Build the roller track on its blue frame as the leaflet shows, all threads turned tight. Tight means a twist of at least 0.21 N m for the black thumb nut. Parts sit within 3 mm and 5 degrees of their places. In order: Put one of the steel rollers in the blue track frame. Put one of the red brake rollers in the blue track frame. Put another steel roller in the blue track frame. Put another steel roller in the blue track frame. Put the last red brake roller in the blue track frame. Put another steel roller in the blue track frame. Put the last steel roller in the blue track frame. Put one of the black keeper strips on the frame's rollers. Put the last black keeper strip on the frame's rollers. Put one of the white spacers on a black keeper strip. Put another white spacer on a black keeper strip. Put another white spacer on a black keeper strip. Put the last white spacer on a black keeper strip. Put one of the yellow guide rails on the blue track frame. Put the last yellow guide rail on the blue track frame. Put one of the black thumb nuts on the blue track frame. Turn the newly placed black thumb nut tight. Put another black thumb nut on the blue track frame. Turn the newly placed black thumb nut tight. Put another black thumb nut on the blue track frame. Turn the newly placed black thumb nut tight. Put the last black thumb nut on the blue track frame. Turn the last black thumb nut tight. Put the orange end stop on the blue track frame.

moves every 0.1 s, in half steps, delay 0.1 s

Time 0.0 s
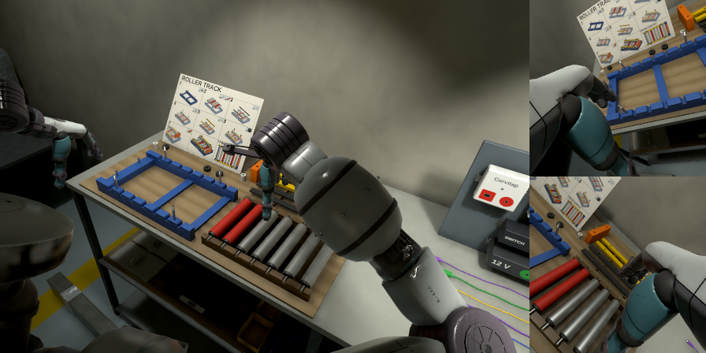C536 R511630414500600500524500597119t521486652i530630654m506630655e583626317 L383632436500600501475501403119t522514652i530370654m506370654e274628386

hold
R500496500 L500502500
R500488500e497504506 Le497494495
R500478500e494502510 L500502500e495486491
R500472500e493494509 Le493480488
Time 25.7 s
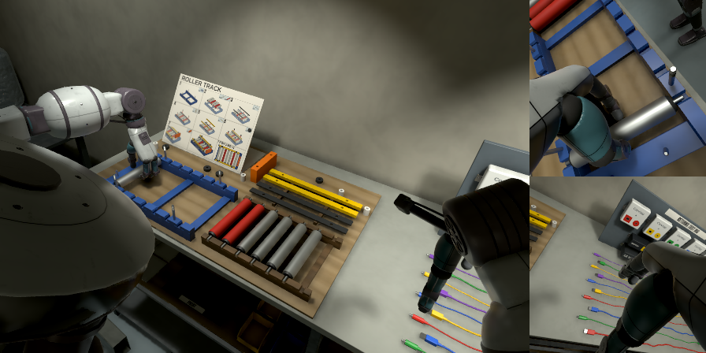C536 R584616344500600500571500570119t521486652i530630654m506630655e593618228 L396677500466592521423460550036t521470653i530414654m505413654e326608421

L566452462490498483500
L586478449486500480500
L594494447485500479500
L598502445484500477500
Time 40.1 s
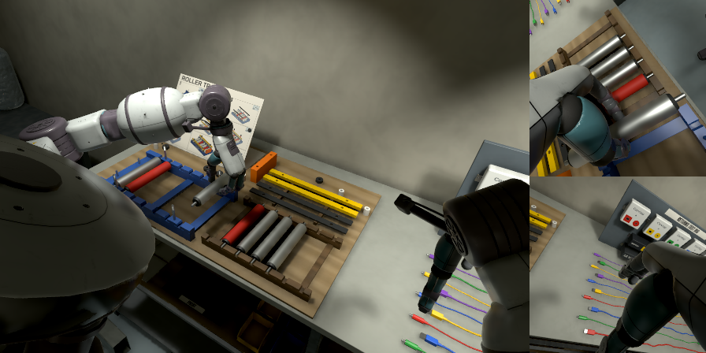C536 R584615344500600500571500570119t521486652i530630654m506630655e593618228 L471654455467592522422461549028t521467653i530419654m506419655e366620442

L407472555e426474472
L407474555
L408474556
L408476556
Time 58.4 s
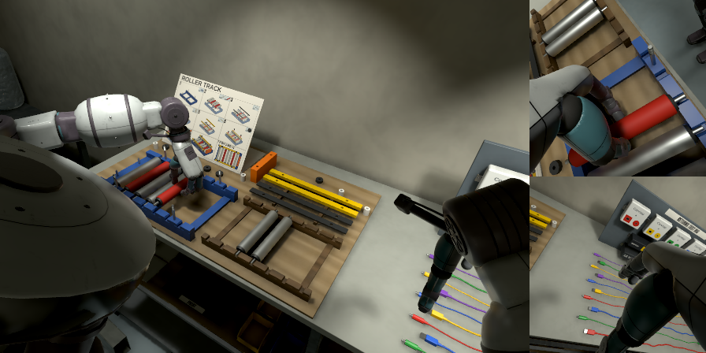C536 R584615344500600500571500570119t521486652i530630654m506630655e594618228 L440674472467592522422461549027t522466653i531419654m506418654e339614430

L502528499
L502522499t501487497i499508498m500504499
L500516500t500501500i500501500m500501500
L500508500i500499500m500499500
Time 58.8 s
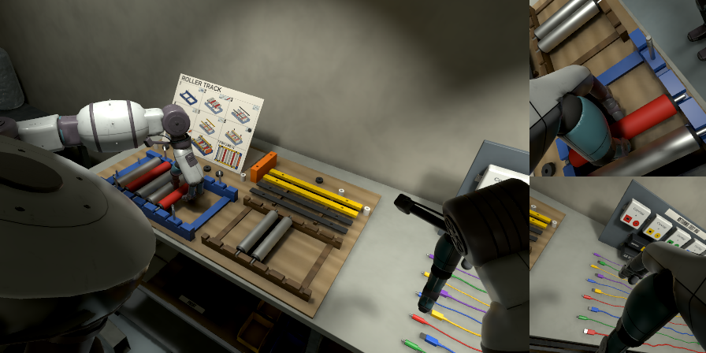C536 R584615344500600500571500570119t521486652i530630654m506630655e593618228 L440679472467592522422460548028t522466653i530418654m506418655e339615430

L502502499
Lt500500499i500499500m500499500
L502498499i500499500m500499500
L502480499t500504500i500495500m500495500
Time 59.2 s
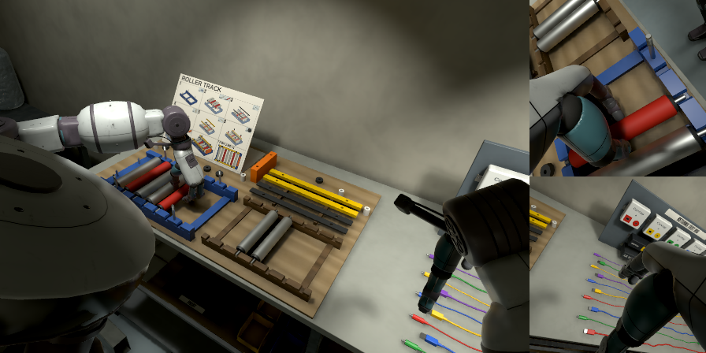C536 R584615344500600500571500570119t521486652i530630654m506630655e593618228 L440680472467592523422460548032t522469653i530417655m506416655e339615430

L502450499t500505501i500495500
L517434490
L545436474t500501500
L572458458
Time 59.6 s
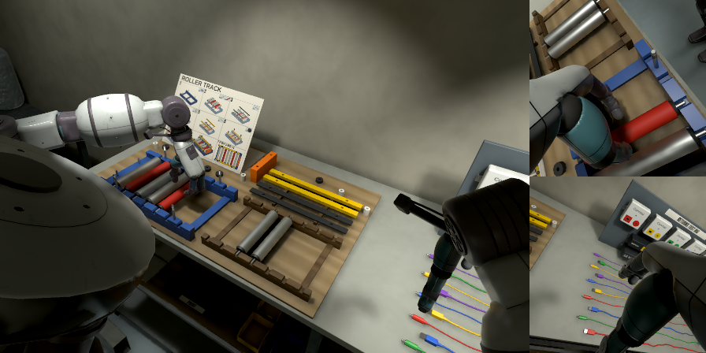C536 R584615344500600500571500570119t521486652i530630654m506630655e594618228 L443670471467592523422460548041t521473654i530412655m506412655e339614431

L587480451
L594496447i499500500
L594498447e572518532
L593498445e578516531
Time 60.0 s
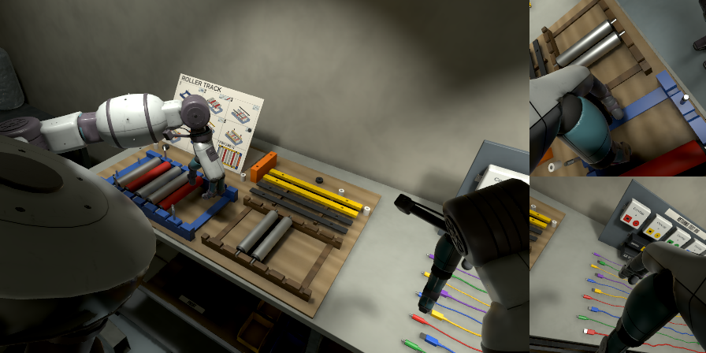C536 R584616344500600500571500570119t521486652i530630654m506630655e594618228 L460666461467592523422460548040t522472653i530412655m506412655e351617437

L593498445e582516529
L595500444e581516527
L596500446e589516525
L594498447498500501500e589514522
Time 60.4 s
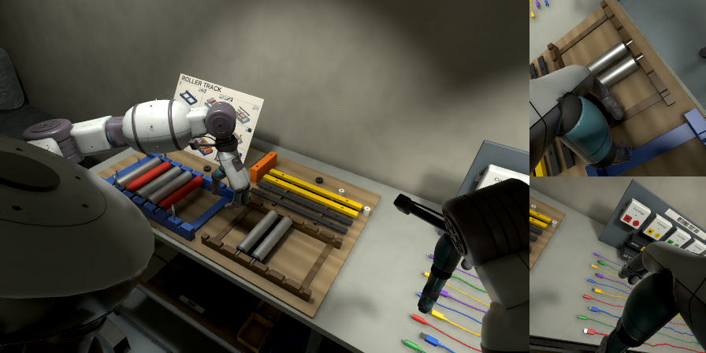C536 R584616344500600500571500570119t521486652i530630654m506630655e593618228 L480666449466591523422460548040t522472653i529412655m506412655e367621443

L593498445e592512518
L593498445e592512515
L593498445e592512511
L594502447e595512507
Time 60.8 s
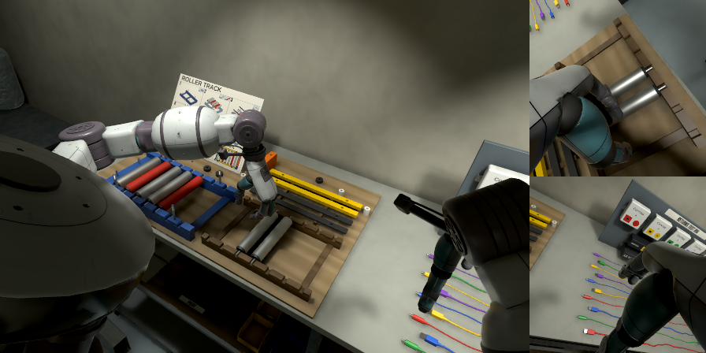C536 R584616344500600500571500570119t521486652i530630654m506630655e593618228 L499665438466591522423459548040t522472653i529412655m506412655e386623447

L592504448e594510503
L576522456
L548540472
L521544488
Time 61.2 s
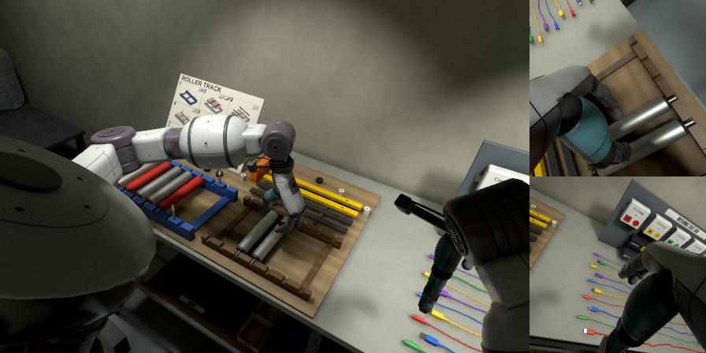C536 R584616343500600500571500570119t521486652i530630654m506630655e593618228 L516668428465591522423459548040t522472653i529412655m506412655e405626447

L503526498
L498506501
hold
hold
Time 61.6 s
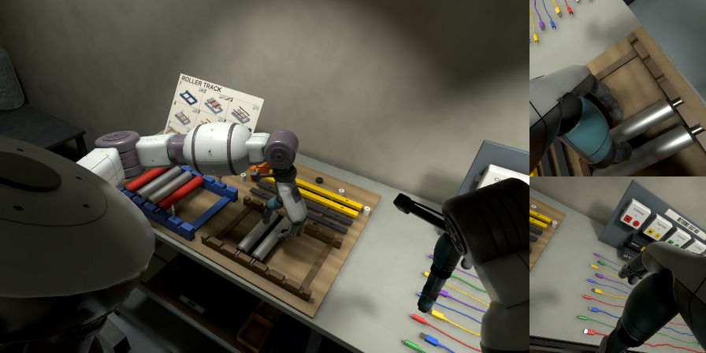C536 R584615344500600500571500570119t521486652i530630654m506630655e593618228 L517673428466591522422460548040t522472653i529412655m506412655e408629447

L500522500499500498500
L500542500
L498554501
L500544500t500499500i500502500m500503500
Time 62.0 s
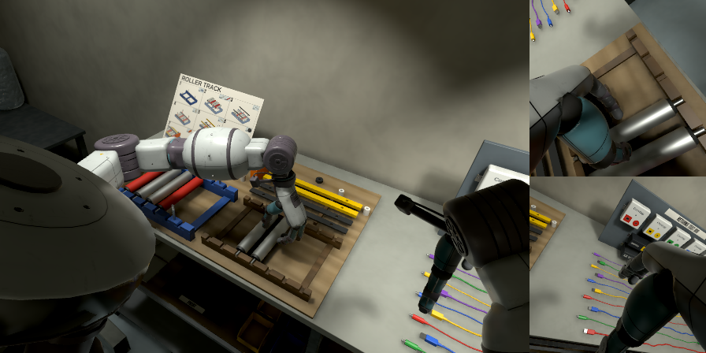C536 R584616344500600500571500570119t521486652i530630654m506630655e593618228 L517678428467592521422460549040t522472653i529412655m506412655e407631446

L500532500t500495500i500505500m500506500
L500516500
Lt500496500i500505500m500506500
Lt500501500i500505500m500506500
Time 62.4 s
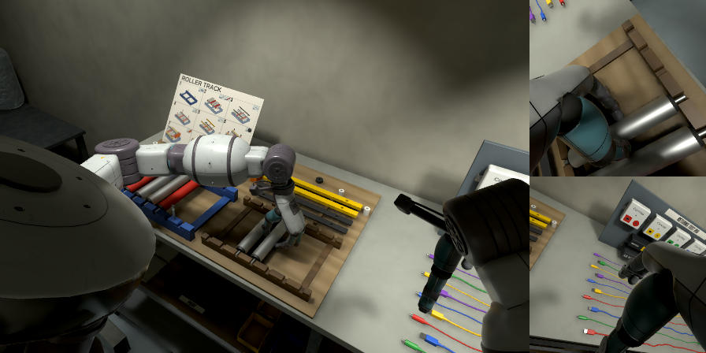C536 R584615344500600500571500570119t521486652i530630654m506630655e593618228 L517684428467592521422460549032t522469653i529416655m506417655e406634446

L498500501i500505500m500501499
Lt500495499i500503499m500502498
Lt501484497i500507498m500505498
L498500501t502476494i500513496m500509497
Lt502476493i500515495
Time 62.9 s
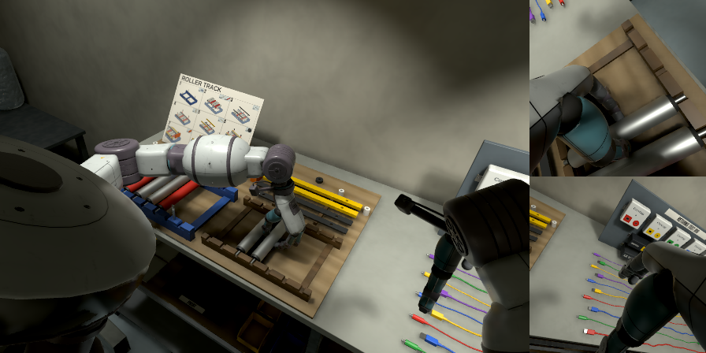C536 R584615344500600500571500570119t521486652i530630654m506630655e593618228 L517684428467592521422461549029t522467653i530419655m506418655e406634446

Lt502476493i500516495m500511497
L500494500e501490502
L498482501
L493456504
L484434509
